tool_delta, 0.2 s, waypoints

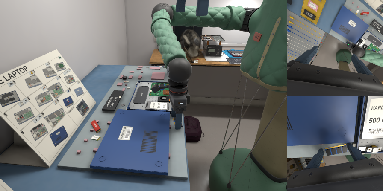R 122 442 680, 0 100 0, -4 0 100, 77. L 100 22 474, 0 100 0, -18 0 98, 110. Base. Camera 467, -1 44 90, 100 1 0

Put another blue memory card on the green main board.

R501500500500500500459 L500500500500500500500 B500500500
